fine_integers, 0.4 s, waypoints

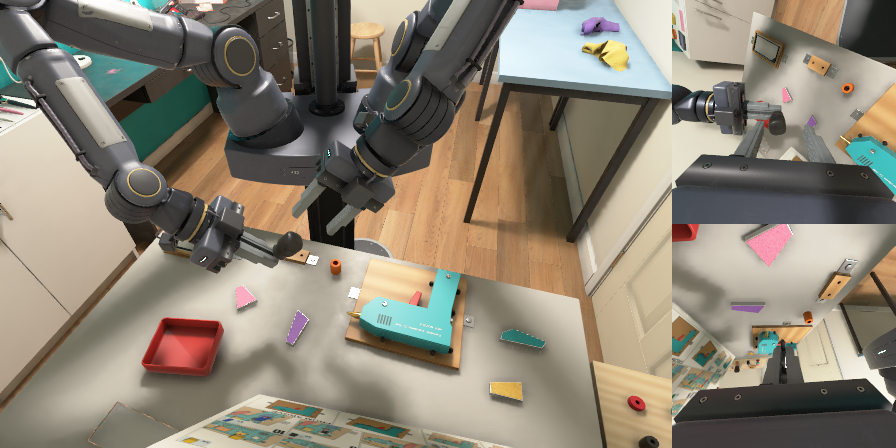R 422 -115 129, 1 74 -67, -99 7 7, 5. L 409 -32 202, 2 -63 -77, 0 77 -63, 56. Base. Camera 850 -16 616, -72 2 -70, 6 100 -2
42151,-11502,12866,-16405,18251,8094,543,40888,-3228,20184,-95,29394,-10529,5590,0,0,0

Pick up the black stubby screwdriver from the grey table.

41196,-9757,13321,-16812,16884,8043,34,41051,-6164,16715,-67,29264,-10677,5590,1,-2,-2
